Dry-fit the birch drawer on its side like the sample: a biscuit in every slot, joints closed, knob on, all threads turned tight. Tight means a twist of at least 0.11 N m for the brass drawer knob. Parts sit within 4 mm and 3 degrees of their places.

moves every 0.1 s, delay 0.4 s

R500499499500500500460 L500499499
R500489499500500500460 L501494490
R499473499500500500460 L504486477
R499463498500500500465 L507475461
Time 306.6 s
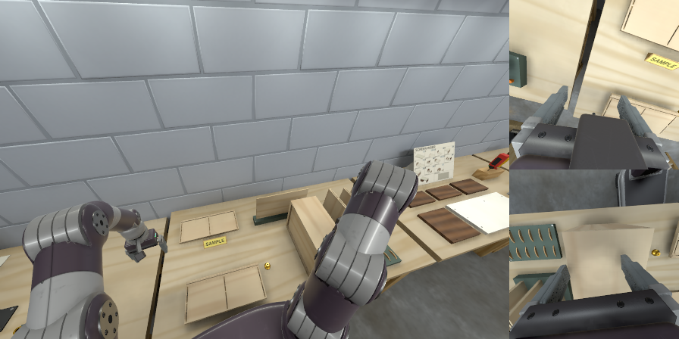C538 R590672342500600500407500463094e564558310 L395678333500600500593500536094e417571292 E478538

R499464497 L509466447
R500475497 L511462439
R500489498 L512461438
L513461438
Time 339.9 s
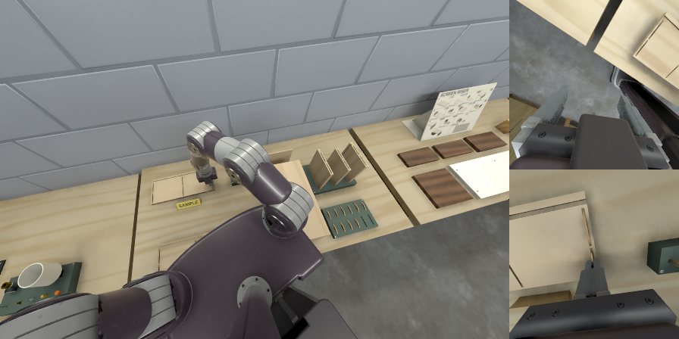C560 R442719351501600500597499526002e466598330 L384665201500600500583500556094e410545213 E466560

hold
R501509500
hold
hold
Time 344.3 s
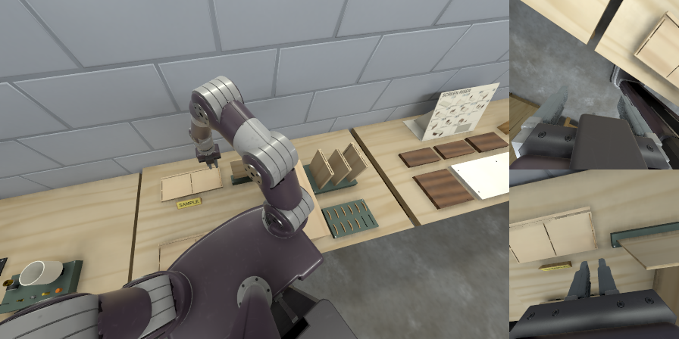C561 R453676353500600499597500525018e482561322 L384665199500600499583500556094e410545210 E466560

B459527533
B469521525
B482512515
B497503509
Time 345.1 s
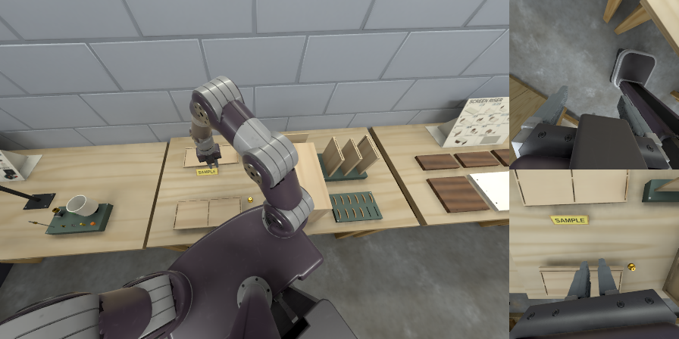C560 R453675356500600500597500525018e482561328 L384665202500600501583499556094e411545216 E466560

B542485545
B530489532
B514495515
hold
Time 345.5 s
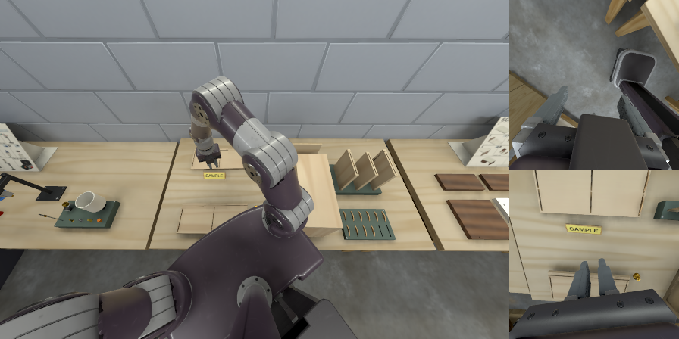C560 R452675355500600500597500525018e483561323 L384665201500600500583500556094e410545213 E466560

hold
hold
hold
hold
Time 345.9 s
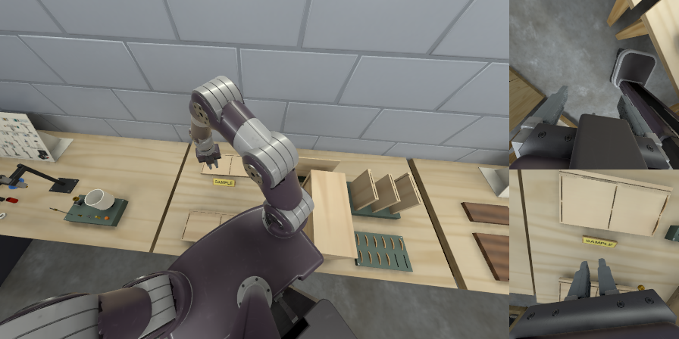C561 R453676353500600499597500525018e483561322 L385665199500600500583500556094e411545210 E466560

hold
hold
hold
R502499499
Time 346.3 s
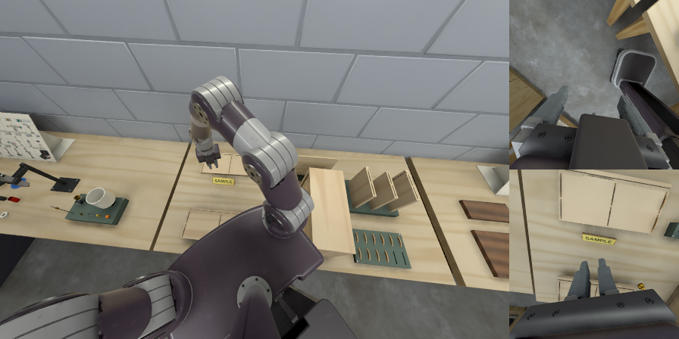C560 R453675355500600500597500525018e482561325 L384665201500600500583500556094e410545213 E466560

R501505500e500506500 L501504500e500505500
R501513501e500514500 L501513501e500514500
R501520500e500520500 L501520501e500521500
R501520500e500521500 L501520500e501521501
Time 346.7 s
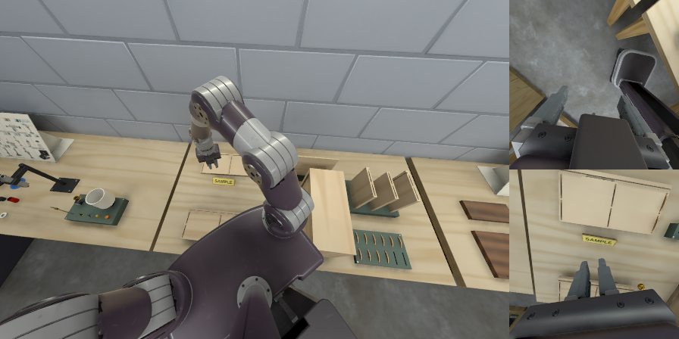C560 R453675354500600500597500525018e482561325 L384665201500600500583500556094e410545213 E466560

R501516500e500518500 L501516499e501517501
R502508500e500510500 L502508499e501509500
R502502500
hold
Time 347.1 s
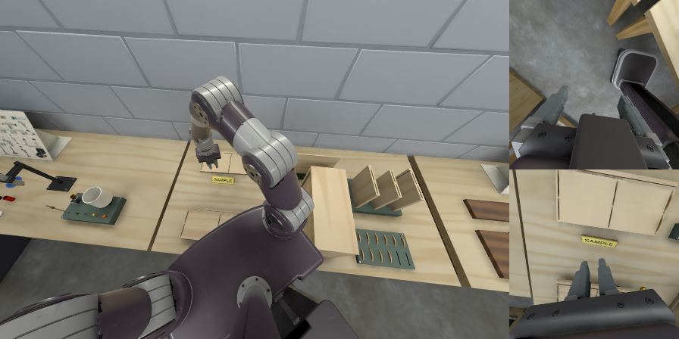C560 R453676354500600500597500525018e482560325 L384665201500600500583500556094e410544213 E466560

R501500499
hold
R502499499
R510490496499506500500
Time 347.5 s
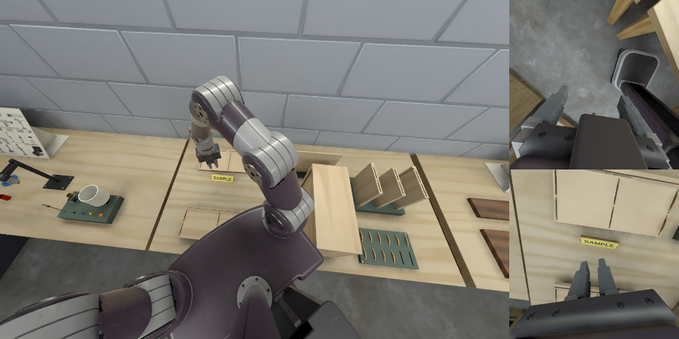C560 R453675355500600500597500525018e482561325 L384665201500600500583500556094e410545213 E466560

R521478492499513500500
R534465486498521500500
R544456482497527500500
R551454478496531499500
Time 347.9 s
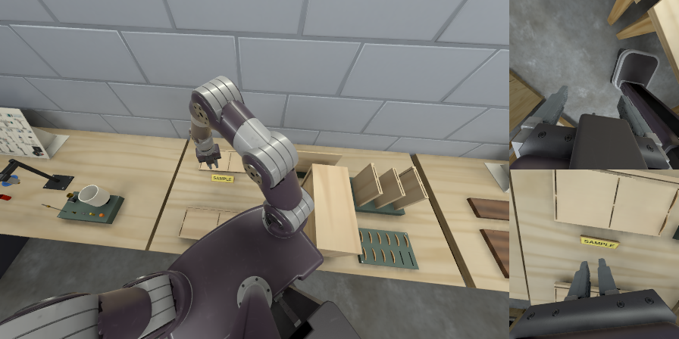C560 R453675354500600500597500524018e482561325 L384665201500600500583500556094e410545213 E466560

R554458477496532498500 L501499500
R557467475496532498500
R561475474495532497500
R565484473495532497500
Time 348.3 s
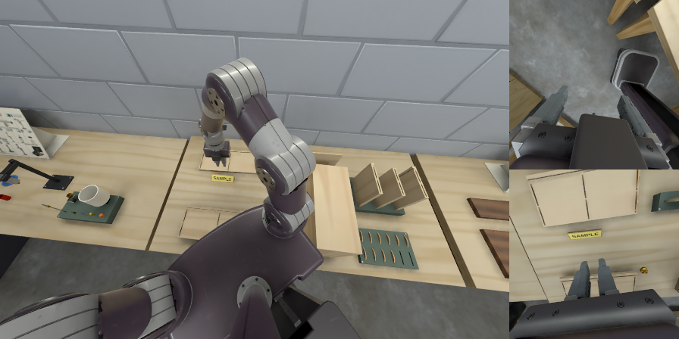C560 R467660348499600497600501492018e493549318 L384665201500600500583500556094e410545213 E466560

R567492472495532496500e530486472 Le501500500
R569497471496532496500e524491473
R570499471496532495500e519495475
R570501471495532494500e513498478
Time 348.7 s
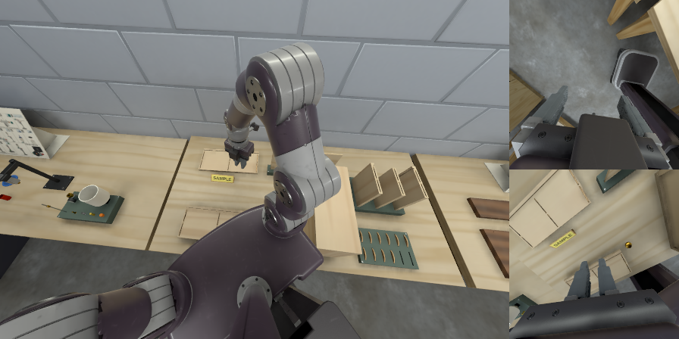C560 R491647338498600492586498449018e511537305 L384665201500600500583500556094e410545213 E466560

R570501471495532494500e509499485
R570500471495531494500e507499493
R570499471495531493500e509500500
R570500470495532492500e515501507
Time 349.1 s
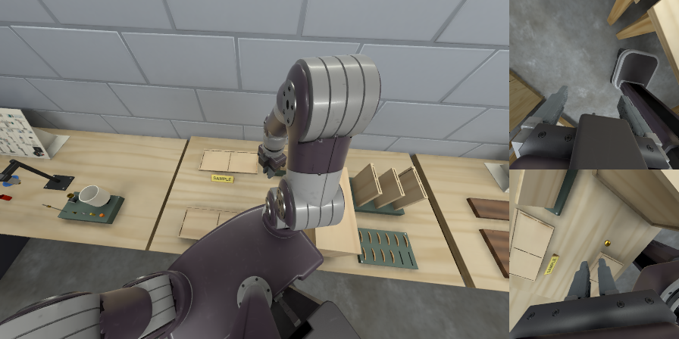C560 R519646327497599488554492416018e522533292 L384666201500600500583500556094e410546213 E466560

R570500470495532492500
R571499470494531492500
R571499471494531492500
R571499471494531492500
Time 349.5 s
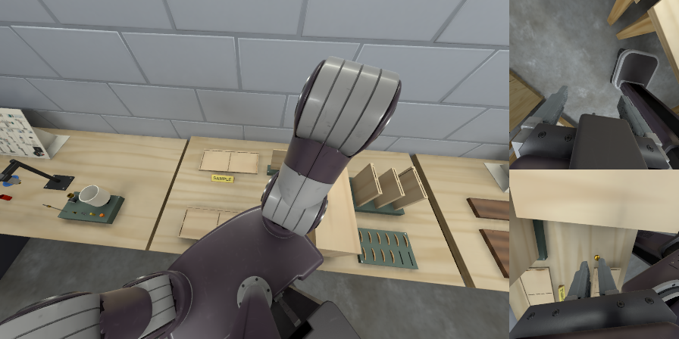C560 R547646315496599484511485402018e526533289 L384666201500600500583500556094e410546213 E466560

R570501471495531491500
R566507472495531491500
R563514474494531491500
R558524476494531491500
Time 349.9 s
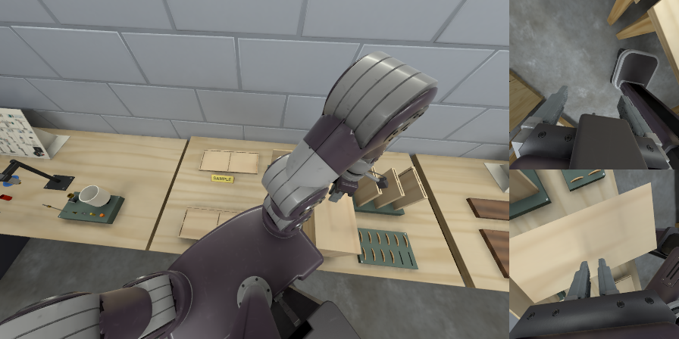C560 R576646302496598480465479408018e538535293 L384666201500600500583500556094e410546213 E466560

R552535479495531490500
R546546481495531490500
R542554483495530490500
R539560484495530489500
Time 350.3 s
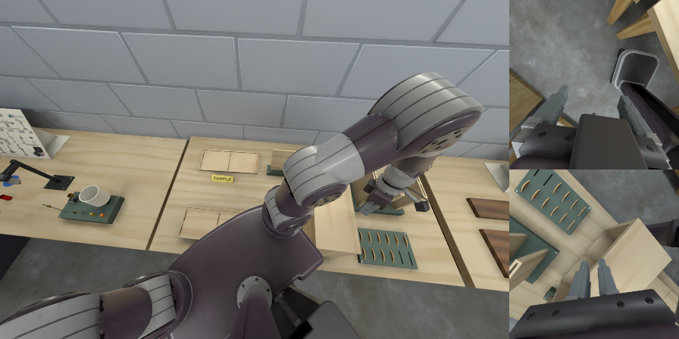C560 R602650291496597475427479434018e557541294 L384666201500600500583500556094e410546213 E466560

R538562485495530488500
R533562486495526490500
R526562489496521491500
R515552494498513494500
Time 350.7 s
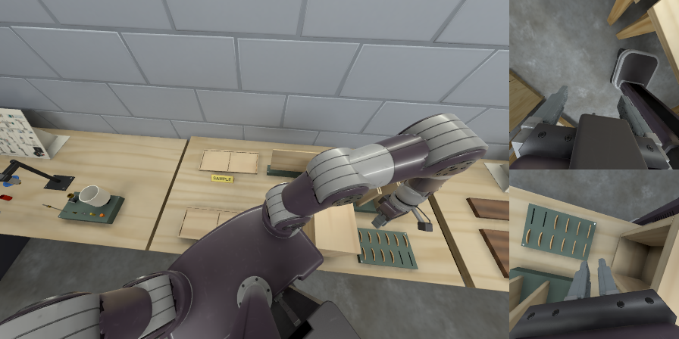C560 R621670283495595470405487473018e578558294 L383666201500600500583500556094e409546213 E466560

R506539498
R501522500500501498500
R499509500
hold
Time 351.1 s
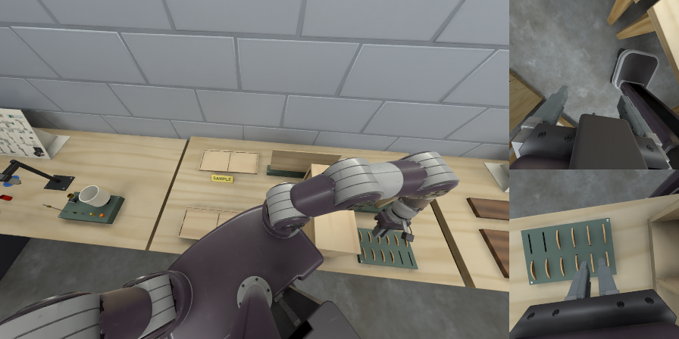C560 R632696278495594466400497508018e593583293 L383665201500600500583500556094e409546213 E466560

hold
hold
hold
hold
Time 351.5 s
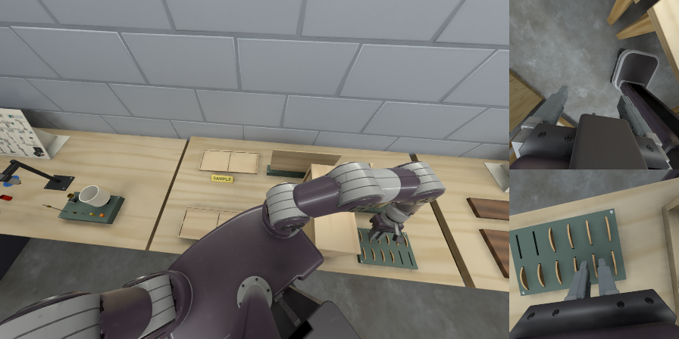C560 R633704277495594466401499511018e596593293 L383666201500600500583500556094e409546213 E466560

R497499501
hold
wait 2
R500507502
R500513502
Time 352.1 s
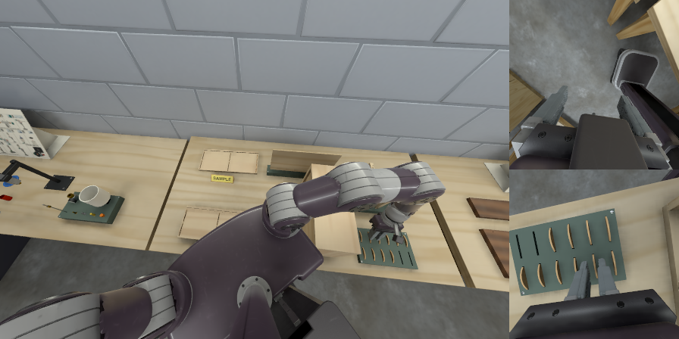C560 R633704277496594466401499511018e595592293 L383666201500600500583500556094e409546213 E466560

R500513502500499499500
R500508501500499499500
R499504500
hold
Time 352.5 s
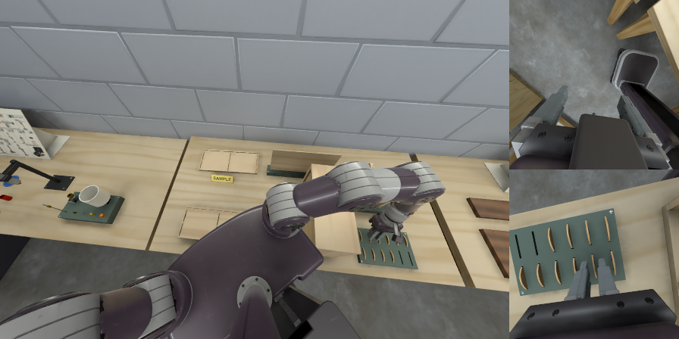C560 R633705277496594466401499511018e596593293 L383666201500600500583500556094e409546213 E466560

hold
R499499501500500500494
hold
R499500501
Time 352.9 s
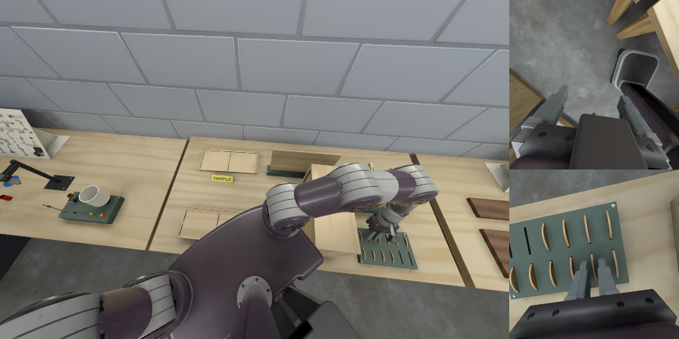C560 R633709278496594466400500510018e596597293 L383666201500600500583500556094e409546213 E466560

hold
hold
R499499500500500500488
hold
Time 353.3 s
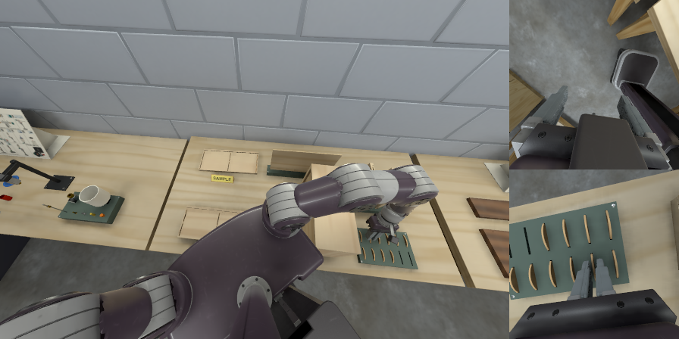C560 R633709278496594466400500510012e596597294 L383666201500600500583500556094e409546213 E466560

hold
hold
R498494501
R498486501
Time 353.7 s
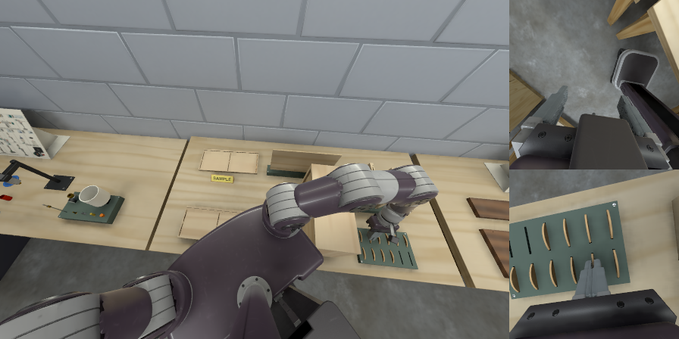C560 R633710278497594466400500510003e596597294 L383666201500600500583500556094e409546213 E466560

R497474502
R495462504500500498500
R489449511500501496500
R482439519501502494500
R475436525502500494500
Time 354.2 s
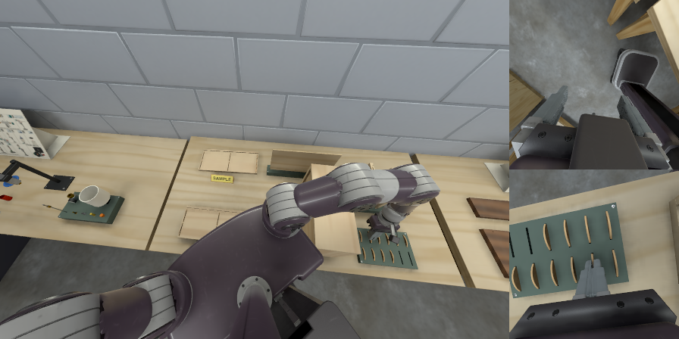C560 R633707278496594466400500510002e596595294 L383665201500600500583500556094e409546213 E466560

R470437528502496495500
R466441531502491496500
R462446533502487498500
R456452536502482499500
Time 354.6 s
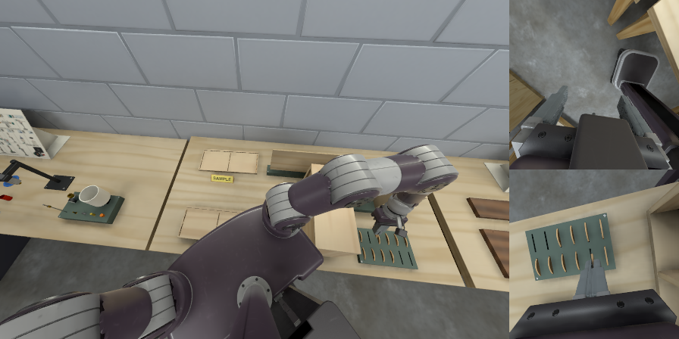C560 R629688282502594467401506511002e588576296 L383666201500600500583500556094e409546213 E466560

R451458538501478500500
R447465539501474500500
R444472540501470501500
R441480541500466502500e454477494 Le501500500
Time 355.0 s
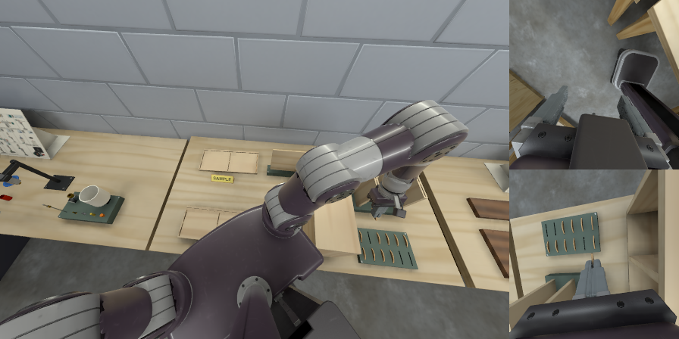C560 R617663295513595471401513499002e568553299 L383666201500600500583500556094e410546213 E466560

R439486541500463502500
R438493542500460502500
R436498541499457502500
R435503541499455502500
